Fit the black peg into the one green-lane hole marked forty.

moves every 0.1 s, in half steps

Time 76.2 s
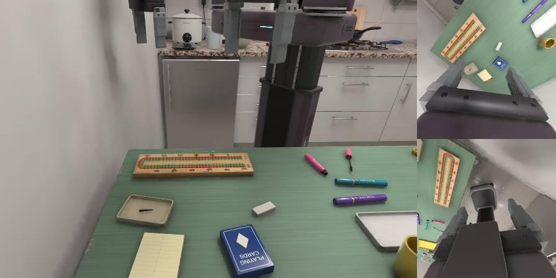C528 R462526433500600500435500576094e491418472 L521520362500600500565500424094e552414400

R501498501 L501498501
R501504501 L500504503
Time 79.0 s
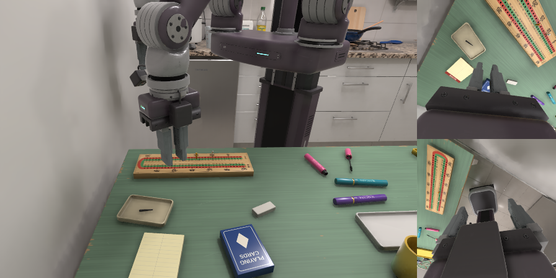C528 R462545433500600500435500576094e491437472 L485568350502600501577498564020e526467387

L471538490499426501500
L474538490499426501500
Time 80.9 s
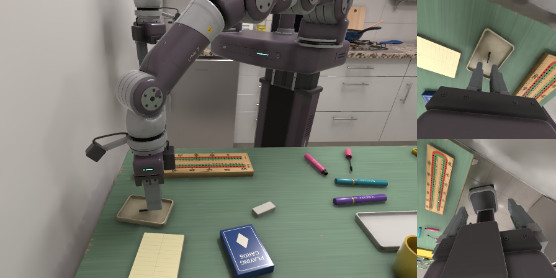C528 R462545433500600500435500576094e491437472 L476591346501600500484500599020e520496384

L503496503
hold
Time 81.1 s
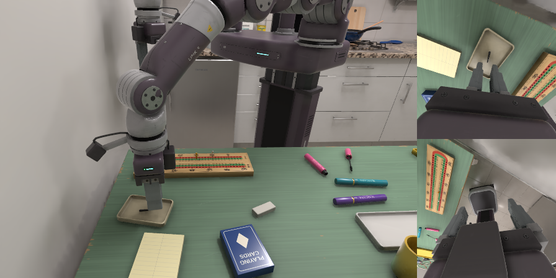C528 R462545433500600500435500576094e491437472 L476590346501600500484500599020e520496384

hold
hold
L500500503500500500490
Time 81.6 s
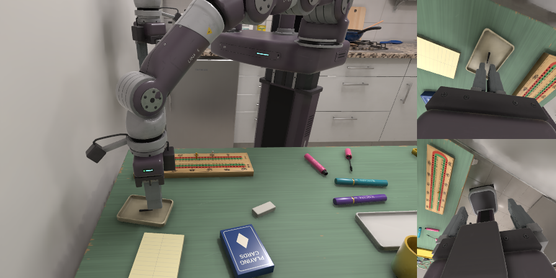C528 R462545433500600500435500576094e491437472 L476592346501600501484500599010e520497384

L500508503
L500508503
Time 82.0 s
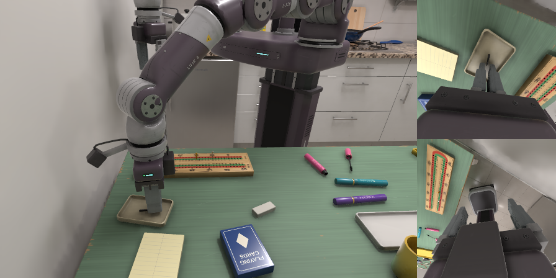C528 R462545433500600500435500576094e491437472 L475594346501600501484500599010e520500384

L501508501
L501506501
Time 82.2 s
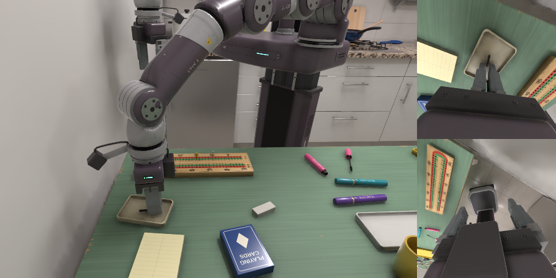C528 R462545433500600500435500576094e491437472 L475595346501600501484500599010e520501384

L501502501
hold
hold
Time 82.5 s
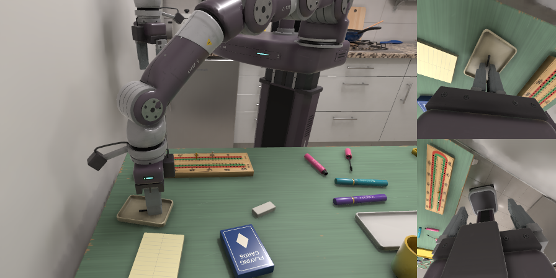C528 R462545433500600500435500576094e491437472 L475595346501600500484500599010e520502384

L503500503500500500490
hold
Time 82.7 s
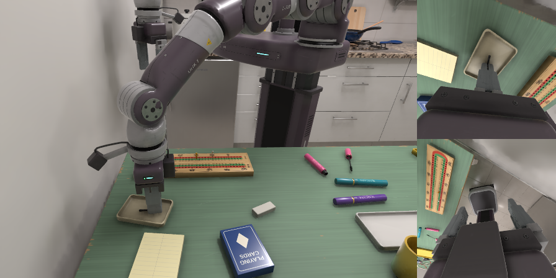C528 R462545433500600500435500576094e491437472 L475595346501600500484500599002e520502384

hold
hold
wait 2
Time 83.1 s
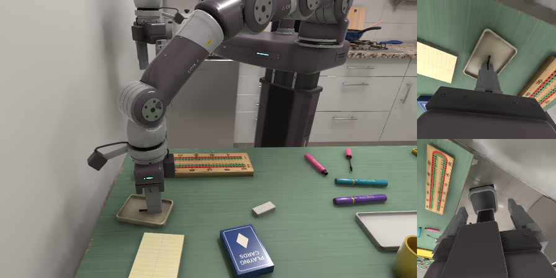C528 R462545433500600500435500576094e491437472 L475595346501600500484500599002e520501384

R509500481496500499460 L502474504
R517504459490498496460 L503448505501504501500
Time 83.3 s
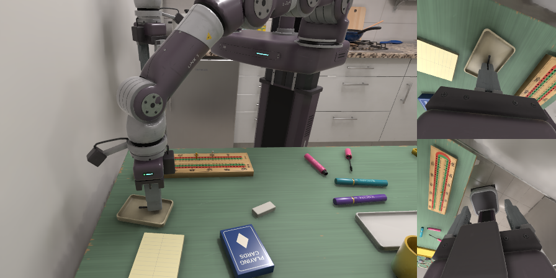C528 R463545430501600498434502575064e491437471 L475592347501600500484500599002e520499384

R526508438481496494460 L506424514508520518500
R532512422474496490470 L510414522516538533500
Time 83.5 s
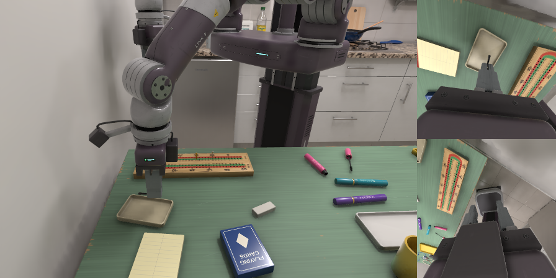C528 R466547422504599490433510574030e492439469 L476583348492600504495495600002e521488384

R536512414465494488500 L513422530519548541500
R533514412458494487500 L515440535517550547500
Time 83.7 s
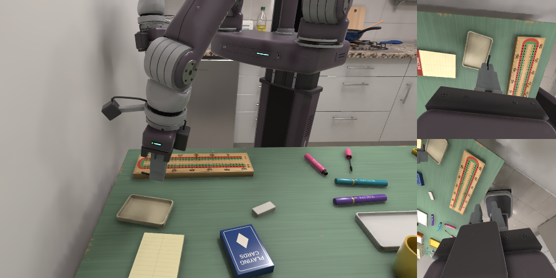C528 R470548412509597477433523570024e491441466 L477576352477596513515490598002e526477382

R533516412454492486500 L516452539511548550500
R532518413450492485500 L518462546507546552500
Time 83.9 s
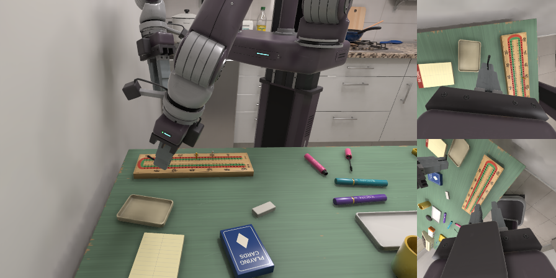C528 R474551402516591462432538563024e490445464 L479571356463590522534492594002e531471381

R530520415445492483500 L520472555505546555500
R531522417447494485500 L523478561501542557500
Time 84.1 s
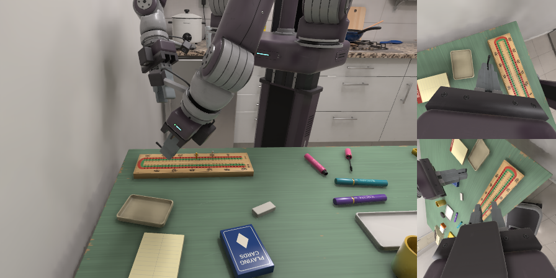C528 R478553393523581445433554552024e489452463 L481569362449581530551500586002e536468379

R526520432454496489500 L524486564499532550500e530496487
R518520449466498494500 L525494562498524538500
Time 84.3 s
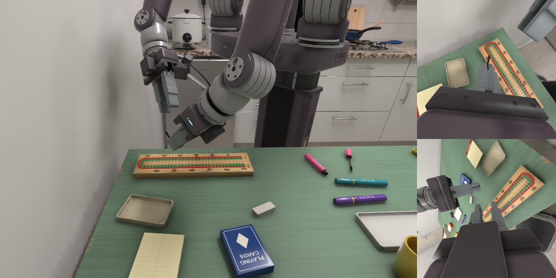C528 R481556385527571434435563542024e489460462 L484568369440572535558511580002e540467378

R512518465481498497500 L520500550499516523500
R509514481 L513500536501508511500
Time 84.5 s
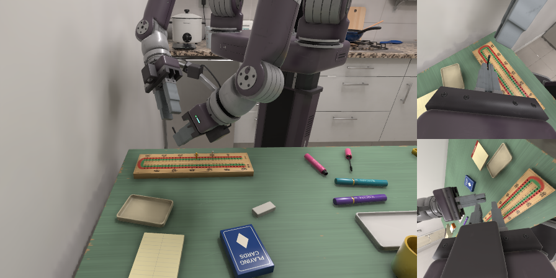C528 R482558382528567432435566538024e489465460 L486568374436568537561515577002e541468378

R504508490 L508500524
R503504497497502500500 L504500514
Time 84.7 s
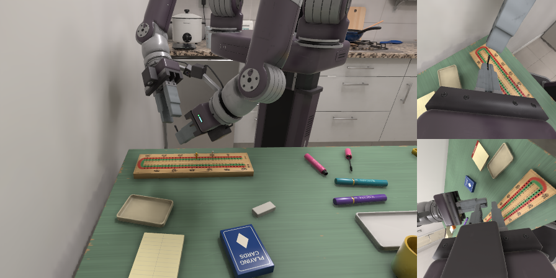C528 R482559381528567431435566538024e489467459 L487568375436567538562515577002e541468378

hold
R501498501
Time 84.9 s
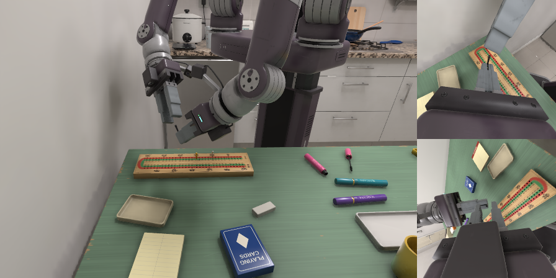C528 R482559381527566430436566538024e489467459 L487568376436567538562515577002e541468379

L501498501499500501500
hold
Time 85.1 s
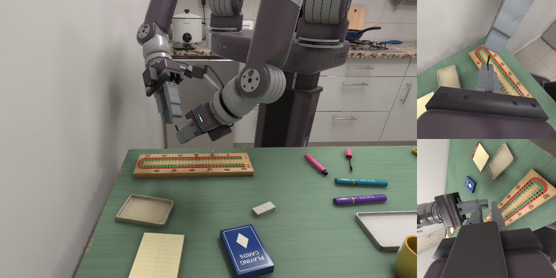C528 R482559381527566430436566538024e489467459 L487568376436567538562516577002e541468379

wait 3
R500496503
R500496506
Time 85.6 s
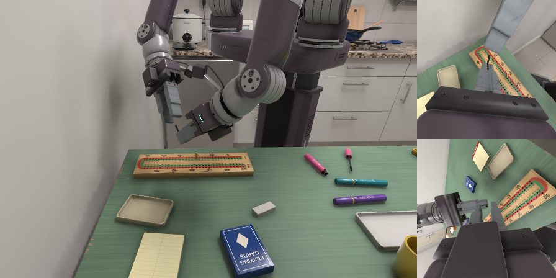C528 R482559381527566430436566538024e489467459 L487568376436566538562516577002e542468378

hold
L500498503
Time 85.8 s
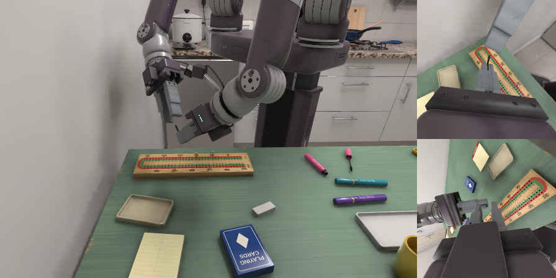C528 R482559381527566430436566538024e489467460 L487568376436566538562516577002e542468378

hold
hold
R504504496503498503488
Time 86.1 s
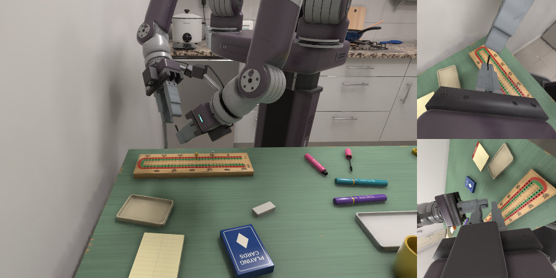C528 R482559381527567431435566538024e489467460 L487568376436566538562516577002e542468379

R506510487506498502500
R507512483506500502500
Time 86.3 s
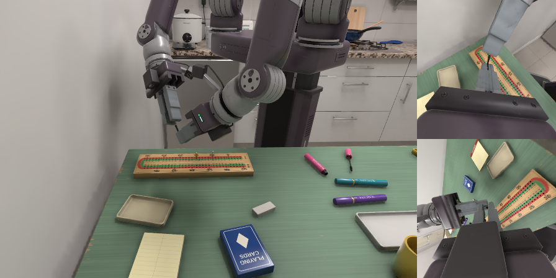C528 R483560379527569433434564539012e489468458 L487568376436567538562516577002e542468379

R508514485504500504500
R508512488
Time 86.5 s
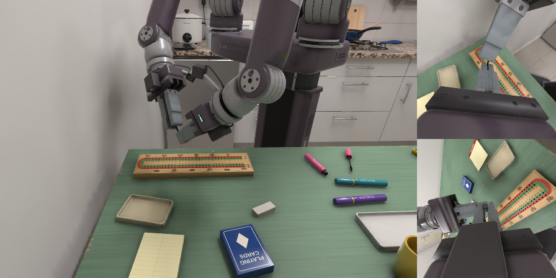C528 R484562377526570434433563540012e490469456 L487568376436567538562516577002e541468379

R505508494501500501500
R501502499
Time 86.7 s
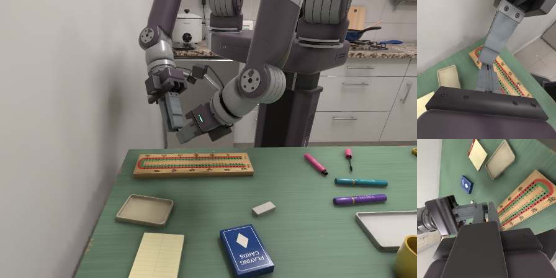C528 R484563376526571434433562541012e490470455 L487568376436566538562516577002e542468379

hold
R500498503
hold
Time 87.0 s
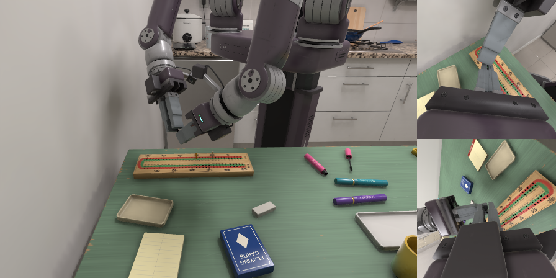C528 R484563376526571434433562541012e490470455 L487568376436566538562516577002e542468379

R500498503500500500488
hold
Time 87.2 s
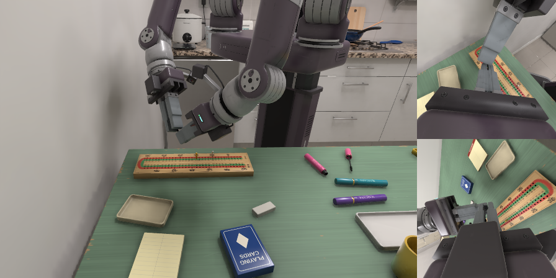C528 R484563376526571434433562541003e490470455 L487568376436566538562516577002e542468379

hold
hold
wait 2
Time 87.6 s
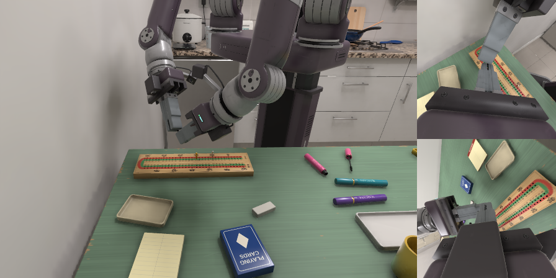C528 R484563376526571434433562541003e490470455 L487568376436567538562516577002e542468379

L500498503500500500540
L500498503500500500540
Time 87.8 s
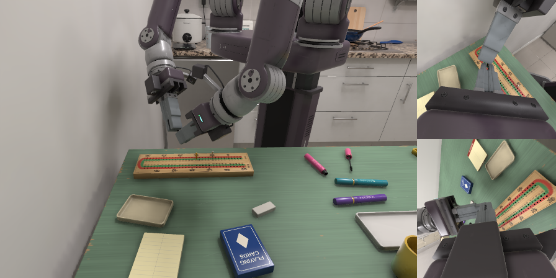C528 R484563376526571434433562541003e490470455 L487568376436567538562516577019e542468379

L500498503500500500540
L500498503500500500515
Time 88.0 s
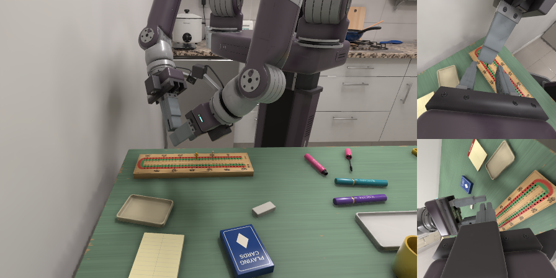C528 R484563376526571434433562541003e490470455 L487568376436567538562516577050e541468379

hold
hold
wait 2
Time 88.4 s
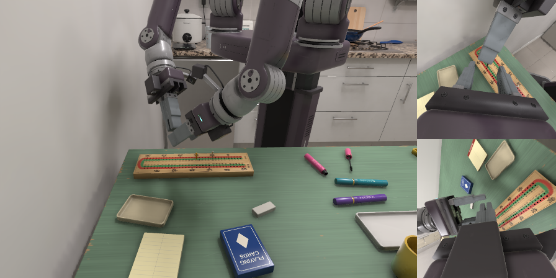C528 R484563376526571434433562541003e490470455 L487568376436567538562516577050e541468379

R498496506503500505500 L515488495497500497500
R494498510509498511500 L530478484495500493500
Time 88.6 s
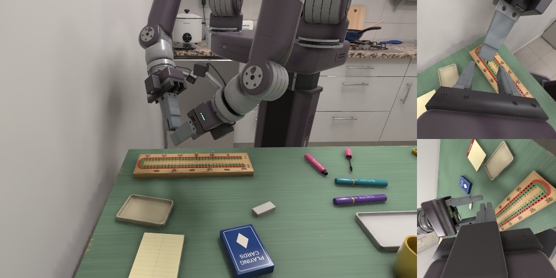C528 R484563376525572435432561541003e491469455 L488568375436567537562516577050e542466379

R495502512517498517500 L551478473494500489500
R496510510521498524500 L563484465491500484500
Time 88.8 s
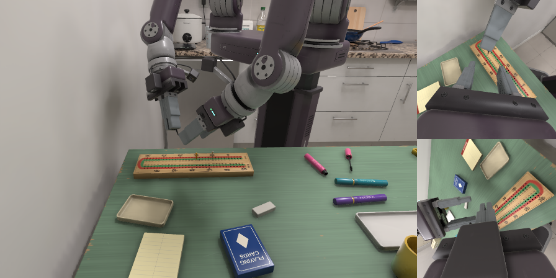C528 R483564378519579441427551545003e492467454 L495565371440572535562515577050e546463378

R495516509524498527500 L559498467492500485500
R496520507527498527500 L549510474494502489500
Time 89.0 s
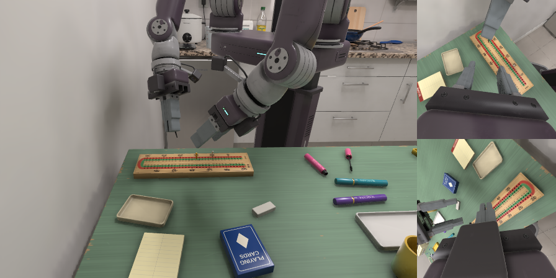C528 R483566378511586449422539549003e493465451 L501565367443576533563514576050e549460377

R496524504526498525500 L536514481497502492500
R499528504524496524500 L522512490497500495500
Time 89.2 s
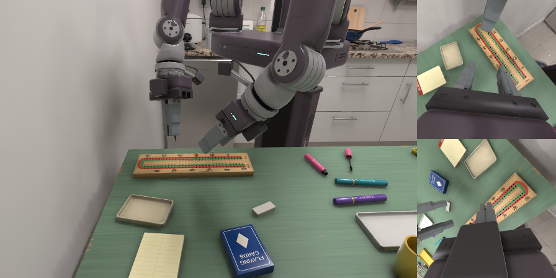C528 R482569378504591458418527551003e495463446 L505567365445577532564513576050e551461376

R499534504525496523500 L511506497
R500540506524496521500 L506502500
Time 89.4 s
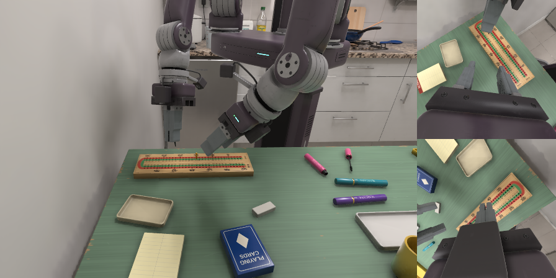C528 R482573379497595468416514552003e496464440 L506568365446578531564514576050e551461376

R500546506521496519500 L504500501
R499546504518498516500
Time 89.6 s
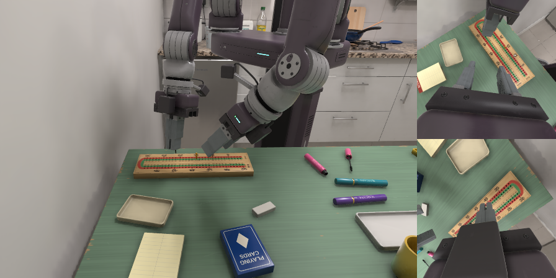C528 R482579379490596475414505551003e499468437 L506568364446578531564514576050e552461375

R497540503509500511500
R499530504
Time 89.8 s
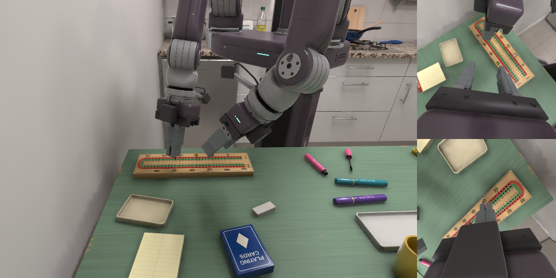C528 R482583379487597478414500551003e500473435 L506568364446578531564514576050e552461376

R500518506
R499508504500500500500
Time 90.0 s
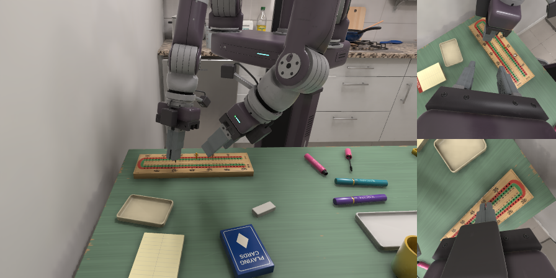C528 R482585379487597478414500552003e500475434 L506568365446578531564514576050e552461376

R500504503
hold
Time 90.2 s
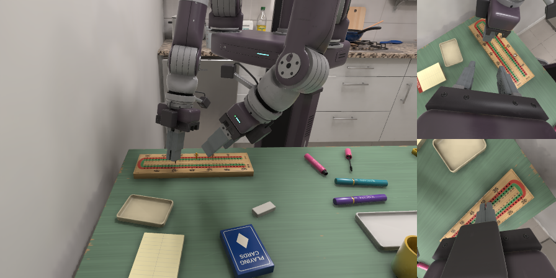C528 R482585379487597478414500552003e500475434 L506568365446578531564514576050e552461376

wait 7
L499498504
hold
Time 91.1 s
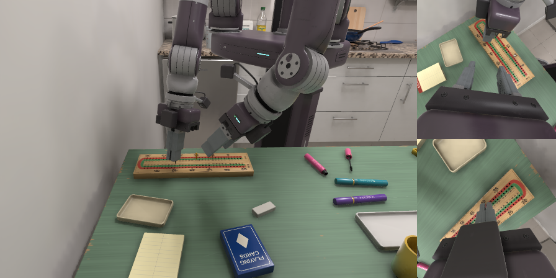C528 R482585379487597478414500552003e500475434 L506568365446578531564514576050e552461376

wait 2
R499498504
R498502506
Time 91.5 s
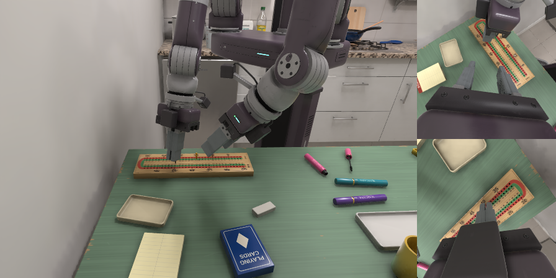C528 R481585379487597478414500552003e500475434 L506568365446578531564514576050e552461376

R498506506
R497508503
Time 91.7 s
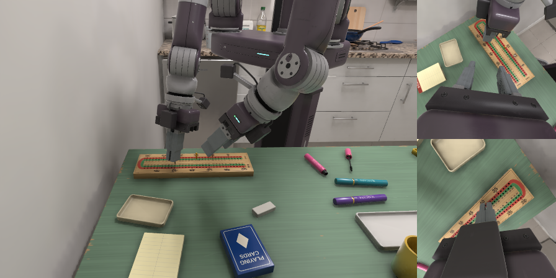C528 R481586380487597478414500552003e499476434 L506568365446578531564514576050e552461376

R500508503
R500506503
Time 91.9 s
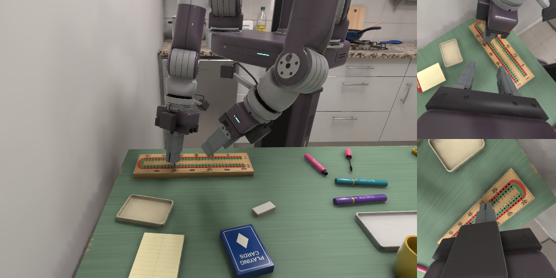C528 R481587380487597478414500552003e499477434 L506568365446578531564514576050e552461376

R500506503
R500506503
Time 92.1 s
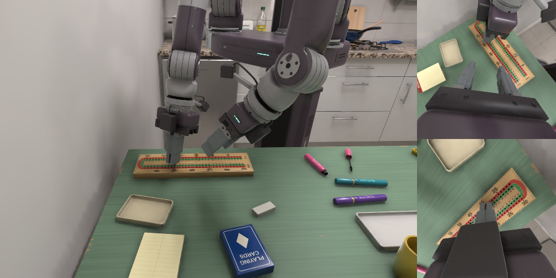C528 R481588380487597478414500552003e499477434 L506568365446578531564514576050e552461376

R500508503
R500508503
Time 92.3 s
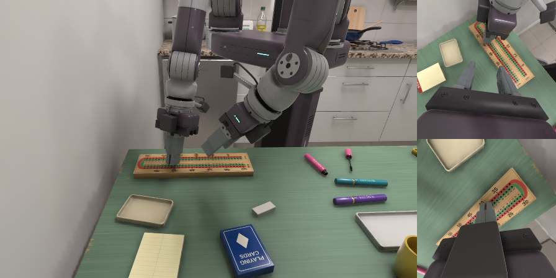C528 R481589380487597478414500552003e499478433 L506568365446578531564514576050e552461376

R500506503
hold
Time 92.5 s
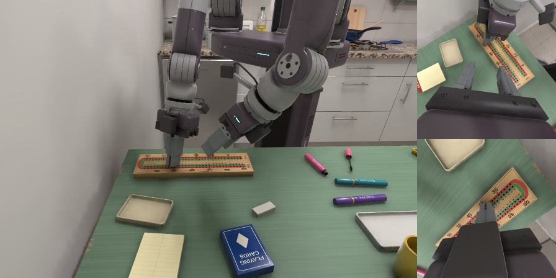C528 R481589379487597478414500552003e499479433 L506568365446578531564514576050e551461376

R500502503
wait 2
R500498503
hold
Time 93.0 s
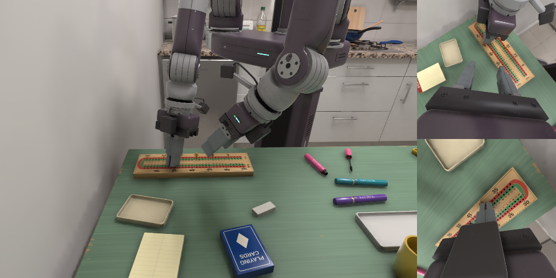C528 R481589379487597478414500552003e499479433 L506568365446578531564514576050e551462376

hold
hold
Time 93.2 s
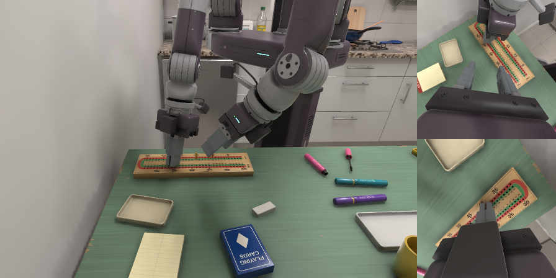C528 R481589379487597478414500552003e499479433 L506568365446578531564514576050e552461376

R500498503500500500519
hold
